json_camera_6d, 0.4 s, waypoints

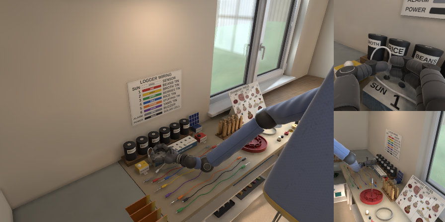R -92 262 1356, -87 -14 46, 47 -52 72, 2, tips 0 -14 159, 15 10 159, -15 11 160. Base. Camera 937, -3 -89 -46
{"arm": {"position": [-0.092, 0.262, 1.356], "rotation": [-0.139, -0.842, -0.522, 0.465, -0.521, 0.716], "gripper": 0.002, "thumb": [0.000, -0.014, 0.159], "index": [0.015, 0.010, 0.159], "middle": [-0.015, 0.011, 0.160]}, "base": [0.000, 0.000, 0.000]}

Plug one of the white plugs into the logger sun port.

{"arm": {"position": [-0.088, 0.274, 1.361], "rotation": [-0.143, -0.842, -0.521, 0.465, -0.522, 0.715], "gripper": 0.000, "thumb": [0.000, 0.004, 0.147], "index": [0.015, -0.004, 0.151], "middle": [-0.015, -0.005, 0.151]}, "base": [0.000, 0.001, 0.000]}
